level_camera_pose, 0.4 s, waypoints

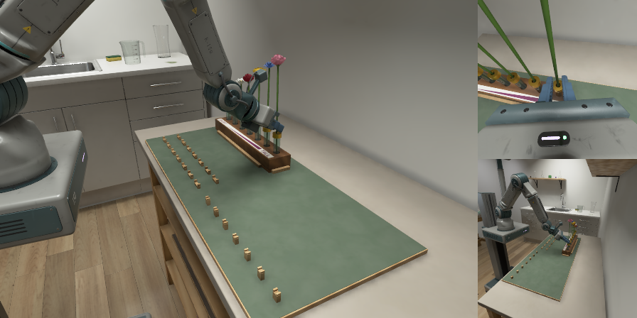R 96 317 846, 62 58 54, 66 0 -75, 17. Base. Camera 1273, -1 44 90, 100 2 0
R524579462562558554566500425017 B500500500

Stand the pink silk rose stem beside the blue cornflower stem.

R510570454
